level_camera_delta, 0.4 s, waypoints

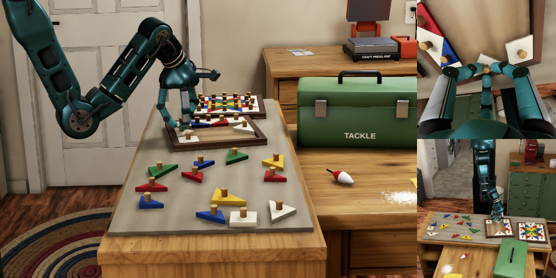R -84 457 1677, 1 100 0, -66 0 -75, 19, tips 0 -18 152, 16 9 152, -16 9 152. Base. Camera 1407, -1 29 96, 100 3 0

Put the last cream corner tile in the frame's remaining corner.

R509469463500505501502t500500500i501501500m499501500 B500500500
